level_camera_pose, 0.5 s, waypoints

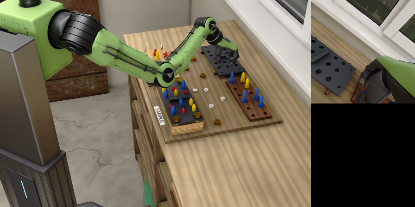R 257 945 1519, -1 100 0, 96 1 27, 23, tips 15 28 124, 24 66 125, 6 66 126, -10 40 66. Base. Camera 1060, -2 60 80, 100 4 0
R564736630499600500596501527023t500500500i500500500m500500500r500500500 B500500500

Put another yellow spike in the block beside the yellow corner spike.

R583741626500600500598500522023t500499500
